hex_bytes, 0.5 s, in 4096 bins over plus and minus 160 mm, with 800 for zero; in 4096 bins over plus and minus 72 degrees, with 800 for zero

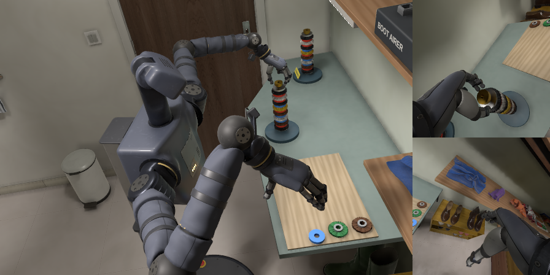R 79 676 590, 0 100 0, 98 0 -22, 96, tips 15 -12 123, 21 106 124, 4 106 125, -13 107 122, -28 104 102. L 163 958 1520, -1 100 0, -93 -1 36, 45, tips 15 -16 124, 24 -76 125, 6 -76 125, -10 -41 65, -21 -39 59. Camera 1256, -11 62 77, 98 18 0

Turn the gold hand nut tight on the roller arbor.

8018018008008008000008008008008008008008008008008008008008008008008088038027FA7FA3F687980080080080080080080080080080080C80D800800800
